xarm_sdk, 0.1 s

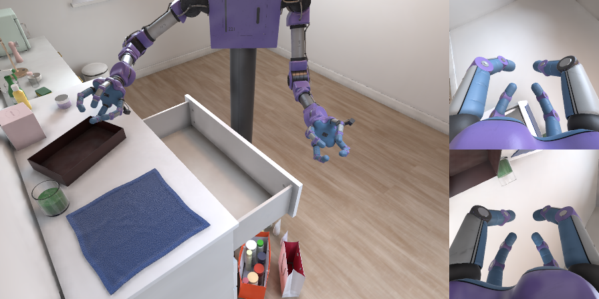R 737 -551 1163, 99 -12 -1, 6 38 92, 56, tips 0 -38 179, 38 0 179, 0 38 179, -38 0 179. L 838 283 1078, 97 -3 24, -20 41 89, 56, tips 0 38 179, 38 0 179, 0 -38 179, -37 0 179. Camera 1616 -52 1785, -74 -3 -67, -2 100 -2
right.set_servo_cartesian([736.8, -550.6, 1163.5, 90.9, 22.4, 83.3])
right.set_gripper_position(243)
right.move_thumb(0.0, -37.7, 178.8)
right.move_index(37.7, 0.0, 179.0)
right.move_middle(0.0, 37.7, 179.0)
right.move_ring(-37.8, 0.0, 178.9)
left.set_servo_cartesian([837.8, 283.2, 1078.4, 75.0, 23.2, 81.9])
left.set_gripper_position(244)
left.move_thumb(0.0, 38.1, 178.9)
left.move_index(37.7, 0.0, 179.0)
left.move_middle(0.0, -37.6, 179.0)
left.move_ring(-37.1, 0.0, 179.0)

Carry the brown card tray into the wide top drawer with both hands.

right.set_servo_cartesian([739.5, -554.6, 1159.9, 93.3, 21.2, 80.2])
right.set_gripper_position(244)
right.move_thumb(0.0, -38.1, 178.8)
right.move_index(38.0, 0.0, 179.2)
right.move_middle(0.0, 38.1, 179.2)
right.move_ring(-38.0, 0.0, 179.2)
left.set_servo_cartesian([857.0, 262.0, 1074.5, 78.4, 27.1, 85.4])
left.move_index(37.5, 0.0, 179.2)
left.move_middle(0.0, -37.5, 179.2)
left.move_ring(-37.5, 0.0, 179.1)
